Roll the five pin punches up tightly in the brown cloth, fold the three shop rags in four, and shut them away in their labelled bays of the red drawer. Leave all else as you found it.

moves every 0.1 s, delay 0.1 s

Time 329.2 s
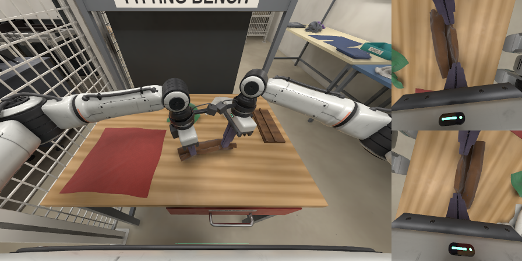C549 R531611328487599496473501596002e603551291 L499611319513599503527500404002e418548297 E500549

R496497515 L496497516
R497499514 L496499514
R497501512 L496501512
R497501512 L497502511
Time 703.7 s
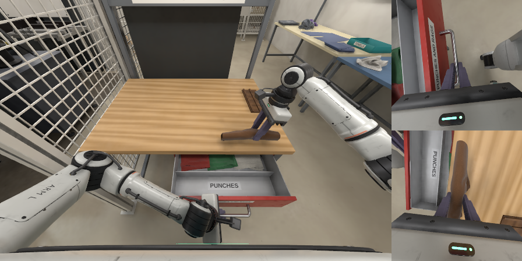C549 R566612341488599499499500600036e611566279 L530659273540590516502517401012e434582286 E500549

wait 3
R498499490e507498494
R495500479e514495489
R495500475e514497488
R494500476500500500500e510500489
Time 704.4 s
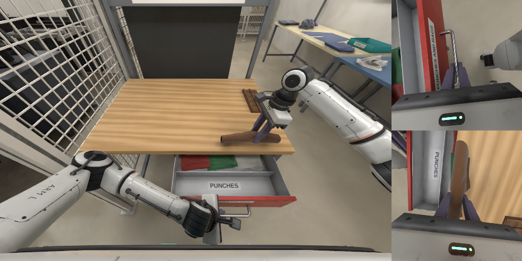C549 R565612336488599500499500600036e614565277 L530659273540590516502517401012e434582286 E500549

R494501476
R494501476
R495500476
R495500476499500499500
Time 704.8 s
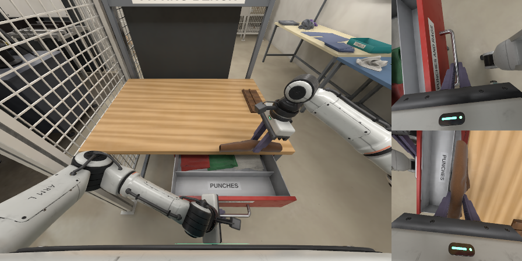C549 R562614326488599500499500600036e618566271 L530659273540590516502517401012e434582286 E500549

R494501476
R494501477
R496504479
R496508481
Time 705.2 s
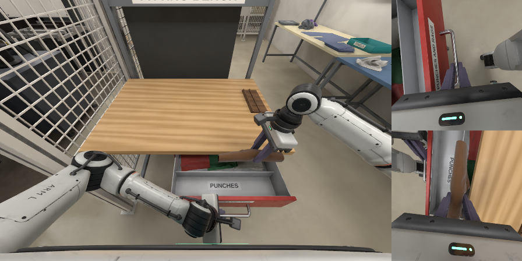C549 R560615315490599500499500600036e621567267 L530659273540590516502517401012e434582286 E500549

R496510482
R497510482
R496509482
R496510483
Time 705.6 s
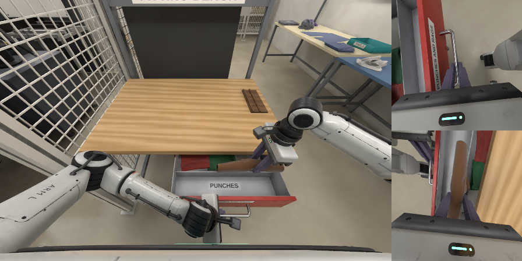C549 R558619307489599500499500600036e624568262 L530659273540590516502517401012e434582286 E500549

R498513489
R499515495500499500500
R500516498
R499516498500500499500
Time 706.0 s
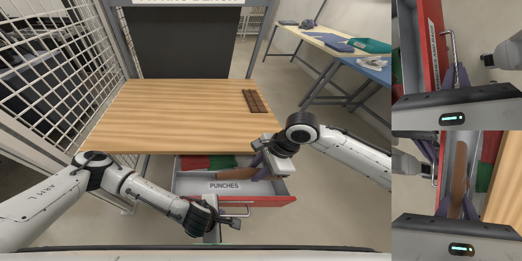C549 R557625302490599499498500600036e625570259 L530659273540590516502517401012e434582286 E500549

R500517498
R500516499
R500516498
R500516498
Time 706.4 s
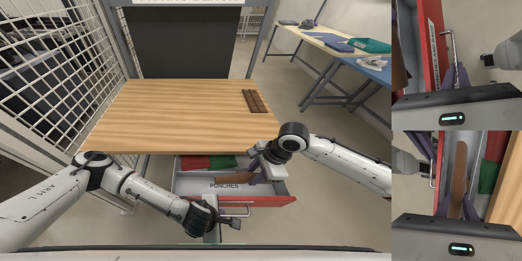C549 R557634301491600499498501600036e624572257 L530659273540590516502517401012e434582286 E500549

R500515498
R500514497e497508495
R500514497
R500514497
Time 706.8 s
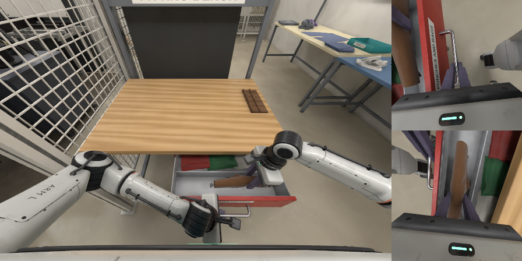C549 R557641300491600499498501600036e623575255 L530659273540590516502517401012e434582286 E500549

R500513497
R500513497
R499513497
R499512497
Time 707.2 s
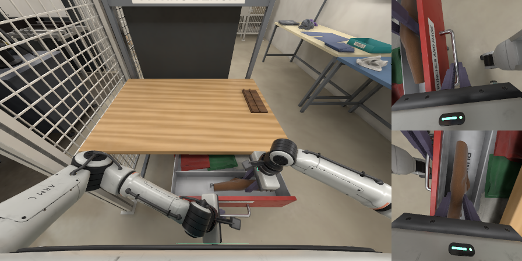C549 R557648299491600499498501600036e623577253 L530659273540590516502517401012e434582286 E500549

R500507499
hold
hold
hold
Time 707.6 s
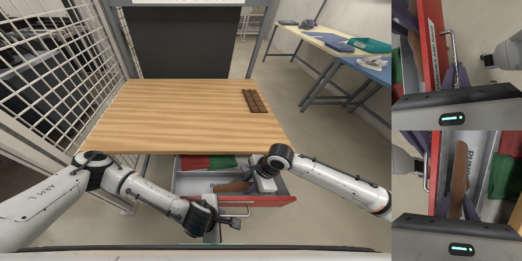C549 R557652298491600499498501600036e622578253 L530659273540590516502517401012e434582286 E500549

hold
hold
hold
hold
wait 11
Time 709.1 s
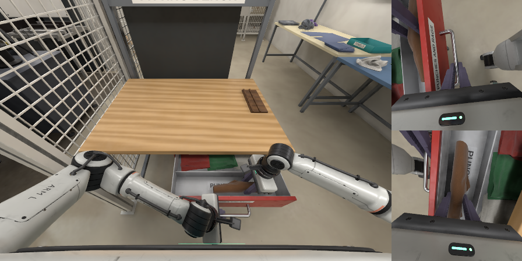C549 R557652298491600499498501600036e622578253 L530659273540590516502517401012e434582286 E500549

hold
hold
hold
hold
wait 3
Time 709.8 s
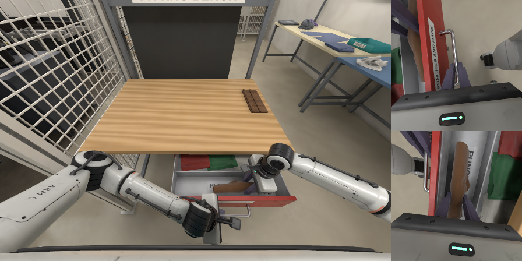C549 R557652298491600499498501600035e622578253 L530659273540590516502517401012e434582286 E500549

hold
hold
hold
hold
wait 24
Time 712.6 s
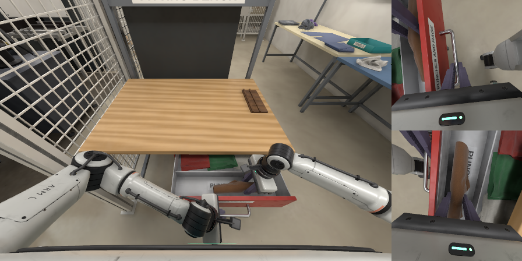C549 R557652298491600499498501600035e622578253 L530659273540590516502517401012e434582286 E500549

R500503500501500499500
R500507501
R500508501500500499500
R500507502500500499500
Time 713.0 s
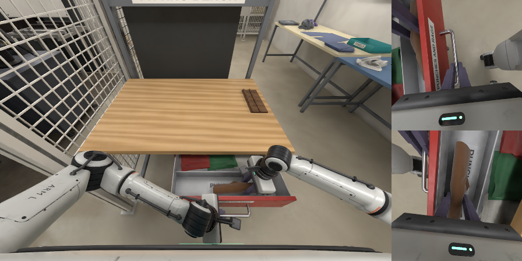C549 R557654298492600500498500600035e622579253 L530659273540590516502517401012e434582286 E500549

R500506503500500499500
R500504504500500499500
R500503504500500498500
R499503504
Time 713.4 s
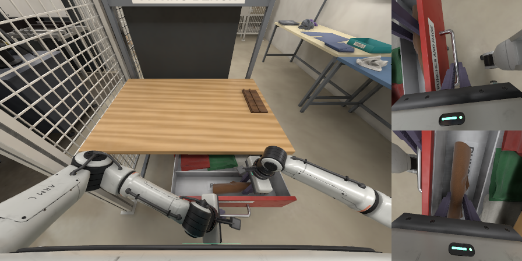C549 R558657300494600500498500600035e620581253 L530659273540590516502517401012e434582286 E500549

R499504504501500499500
R501504504501500498500
R500503503
R499501503500500499500
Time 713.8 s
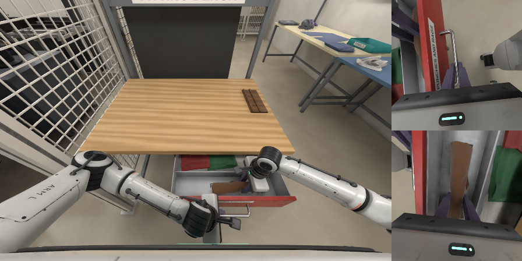C549 R557660302497600500498500600035e618582255 L530659273540590516502517401012e434582286 E500549

R500501503500500499500
R500502503500500498500
R500502503
R500501504500500499500
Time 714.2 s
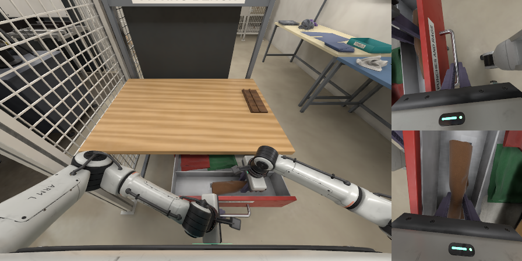C549 R557661303499600500498500600035e616584256 L530659273540590516502517401012e434582286 E500549

R500501503
R500501501
R500502500
hold
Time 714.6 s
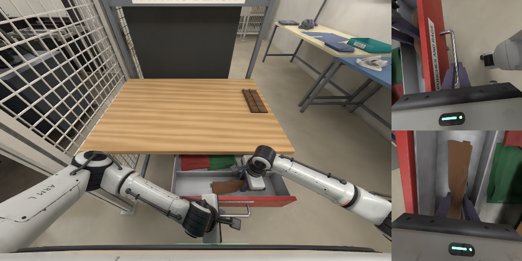C549 R557662304499600500498500600035e615584257 L530659273540590516502517401012e434582286 E500549

R500500500
hold
R500500500
hold
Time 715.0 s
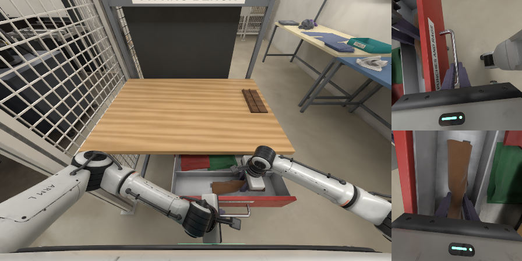C549 R557663304499600500498500600035e615584257 L530659273540590516502517401012e434582286 E500549

hold
hold
hold
hold
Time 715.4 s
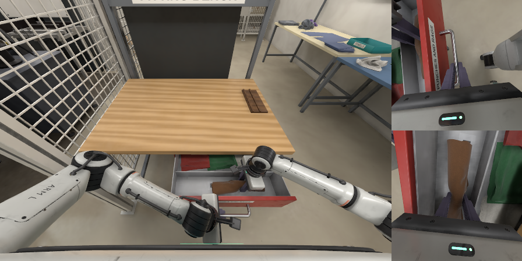C549 R557663304500600500498500600035e615584257 L530659273540590516502517401012e434582286 E500549

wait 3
R500499500500499500500
R500499500500498500500
R500499500500497500500
R500499500500497500500
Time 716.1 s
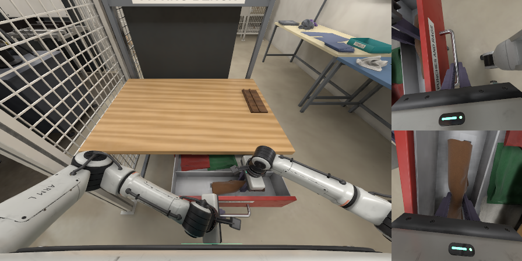C549 R557663304500600500497500600035e615584257 L530659273540590516502517401012e434582286 E500549

R500498499500497500500
R499498499500497500500
R499498500500498500500
R499498500500498500500
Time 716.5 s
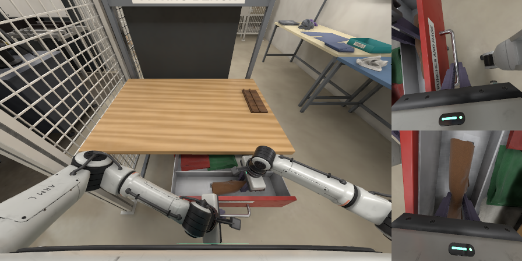C549 R557663304500600500492500600035e615584257 L530659273540590516502517401012e434582286 E500549

hold
hold
hold
R500500500500500500510
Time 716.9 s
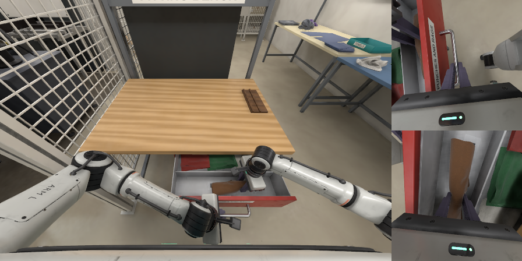C549 R557663304500600500490500600035e615584258 L530659273540590516502517401012e434582286 E500549

R501502499501500500508
hold
hold
hold
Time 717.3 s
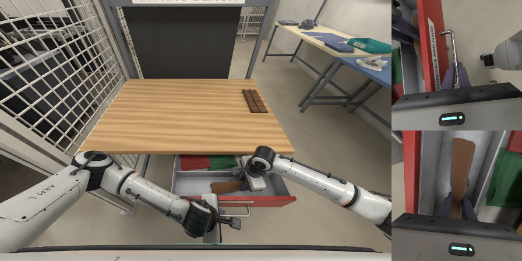C549 R557662304500600500490500600032e615584257 L530659273540590516502517401012e434582286 E500549

R500500500
hold
hold
R500499500500500500503
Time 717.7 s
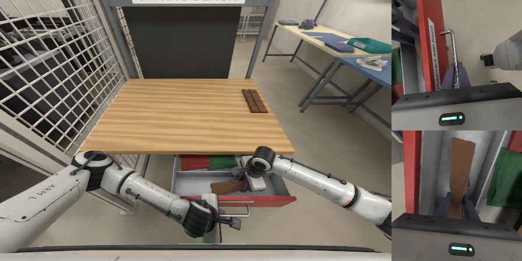C549 R557663303500600500490500600036e615584257 L530659273540590516502517401012e434582286 E500549

R500500499
R500500499500500500505
hold
R500500500500500500497
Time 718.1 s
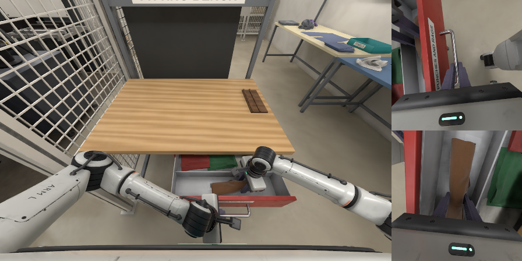C549 R557663303500600500490500600042e616584257 L530659273540590516502517401012e434582286 E500549

hold
hold
R500500500500500500509
hold
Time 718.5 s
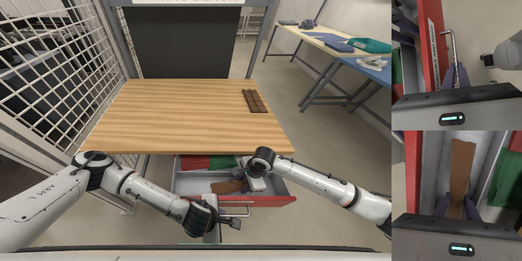C549 R557663303500600500490500600042e616584257 L530659273540590516502517401012e434582286 E500549

hold
R500500500500500500503
hold
R500500499
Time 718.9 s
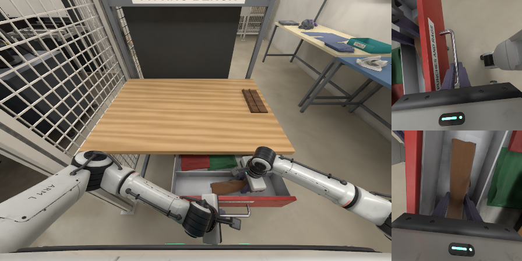C549 R557663303500600500490500600043e616584257 L530659273540590516502517401012e434582286 E500549

hold
R500499499500500500503
hold
R500500499
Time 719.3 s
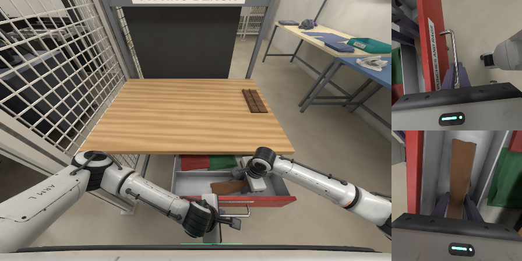C549 R557662303500600500490500600046e616584257 L530659273540590516502517401012e434582286 E500549

hold
hold
hold
hold
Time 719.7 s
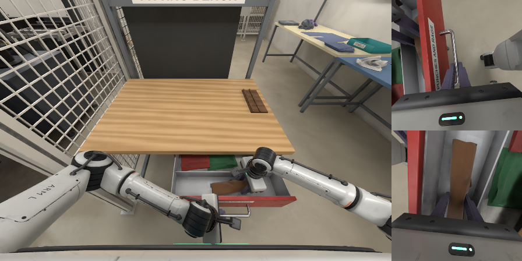C549 R557662302500600500490500600046e616584257 L530659273540590516502517401012e434582286 E500549

hold
R500500500500500500504
hold
hold
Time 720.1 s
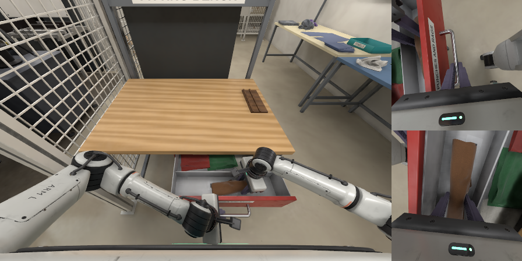C549 R557663302500600500490500600046e616584257 L530659273540590516502517401012e434582286 E500549

hold
hold
hold
R500499500
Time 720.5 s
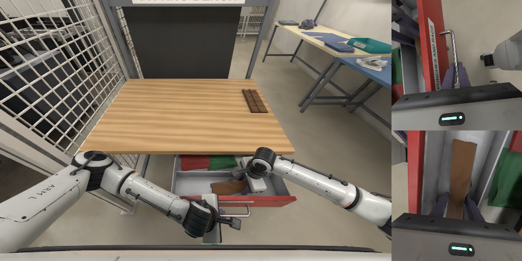C549 R557663302500600500490500600050e616584257 L530659273540590516502517401012e434582286 E500549

hold
R500499500500500500505
hold
R500498500
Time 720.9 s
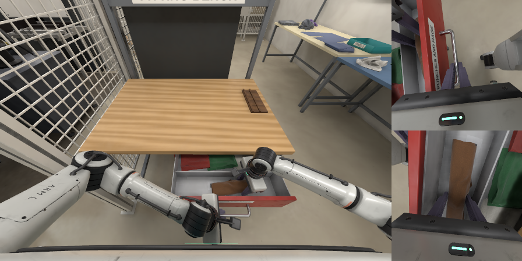C549 R557662302500600500490500600055e616584257 L530659273540590516502517401012e434582286 E500549

R500496499
R500494499
R500494500
R500494500
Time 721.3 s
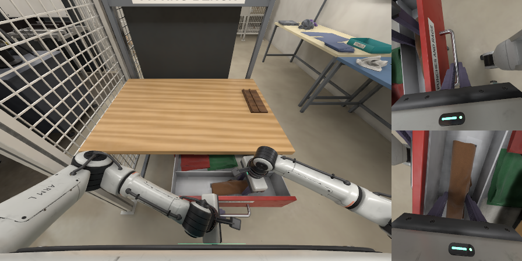C549 R557660302500600500490500600055e616583257 L530659273540590516502517401012e434582286 E500549

R500494500
R500493500
R500490499
R500487499
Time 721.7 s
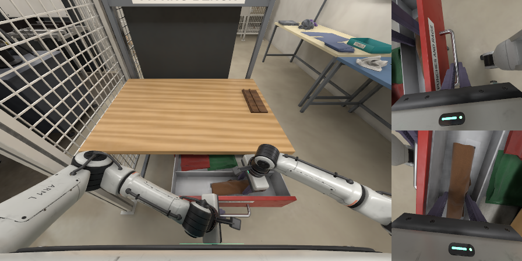C549 R557657302500600500490500600055e617582257 L530659273540590516502517401012e434582286 E500549

R500487500
R500487500
R500487499
R500484499
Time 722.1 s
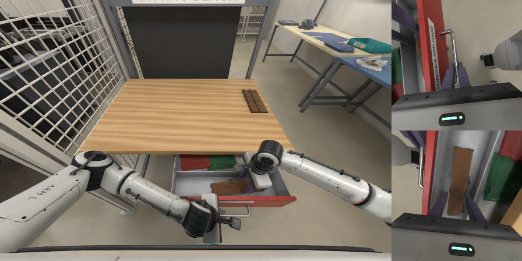C549 R557651302500600500490500600055e618581258 L530659273540590516502517401012e434582286 E500549

R499477499
R500473500
R500473499
R499472499
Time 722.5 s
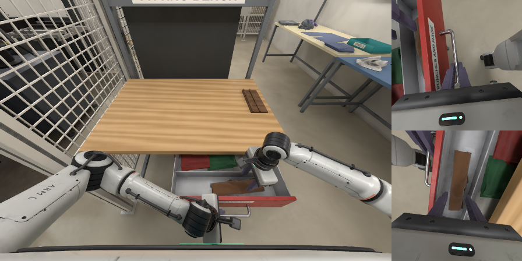C549 R557641302500600501490499600055e619578259 L530659273540590516502517401012e434582286 E500549

R499472499
R500479500
R500491500
hold
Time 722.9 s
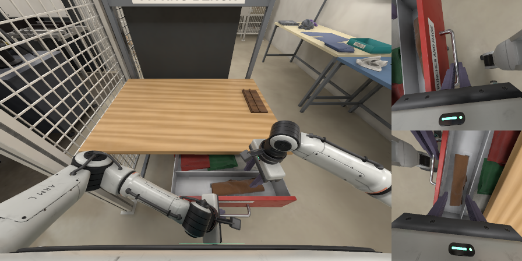C549 R557631301500600501490499600055e620575262 L530659273540590516502517401012e434582286 E500549

hold
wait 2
R503492498 L500500502
R506485497 L500500504501500500500
R507483497 L500500506502500500500
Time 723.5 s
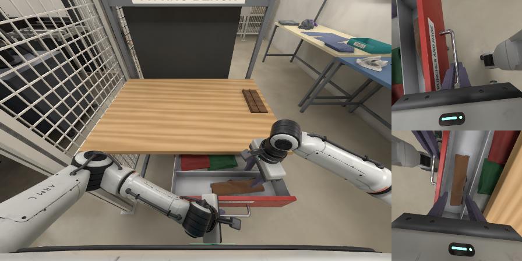C549 R557629301500600500490500600055e620574262 L530659273540590516502517401012e434582286 E500549

R508484497500500500503 L500500509503501500500
R512486497 L500500514504501500500
R517488498501500501505 L500501518505500499500
R518489498501499502500 L500500520506500499500
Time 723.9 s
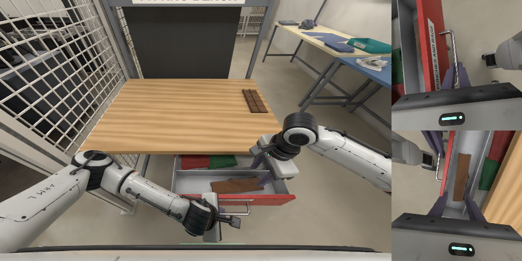C549 R561622300500600501490499600055e624570260 L530659275540590518501519402012e434582286 E500549

R518489498501500502500 L500500520506500500500
R517489499502500502503 L500500520505500500500
R517490498502500502505 L500500521505500500500
R518490497501500502500 L500500520506500500500
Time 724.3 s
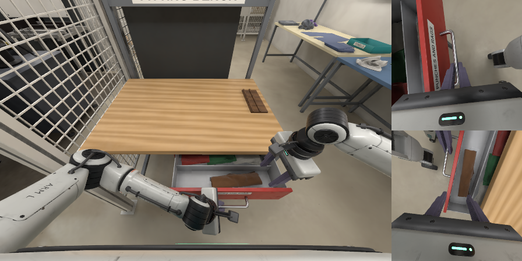C549 R569617299497600503490496599063e631563253 L530659282541588524502525403012e433581287 E500549

R518489498501500502500 L500500520506500500500
R518489498502500503500 L500500520505500500500
R518489498502500503505 L500500520506500500500e502495504
R518489498501500502500 L500500519506500501500e502495504
